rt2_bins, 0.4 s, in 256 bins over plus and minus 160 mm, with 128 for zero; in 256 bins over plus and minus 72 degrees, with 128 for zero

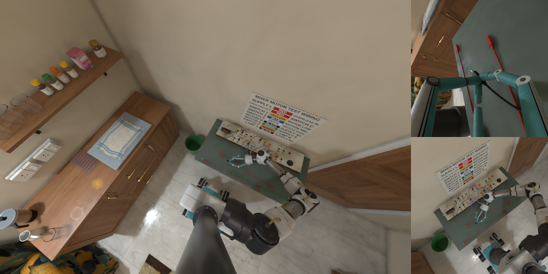R 407 -19 807, -29 77 -57, 21 -53 -82, 0, tips 0 -2 195, 8 1 198, -8 1 198. Base. Camera 31 20 1991, 37 20 -91, 46 -89 0

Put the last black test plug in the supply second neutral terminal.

0 160 121 162 128 108 136 217 128 128 128 128 128 128 128 127 128 128 128 128
